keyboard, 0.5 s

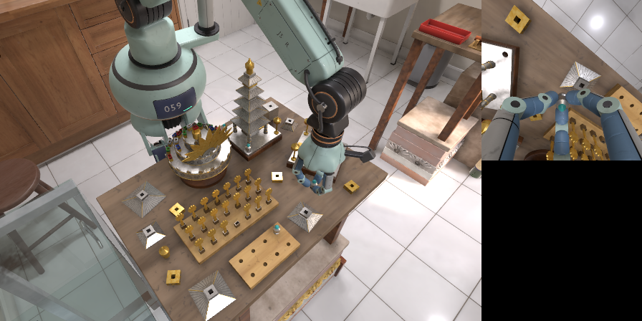R 154 564 411, 0 100 0, -68 0 -73, 12, tips 0 -14 146, 13 7 146, -11 7 146. Base. Camera 655, -2 76 65, 100 3 0

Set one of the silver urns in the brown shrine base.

> d66 f18 w68 e1 x12 index 1 -1 1
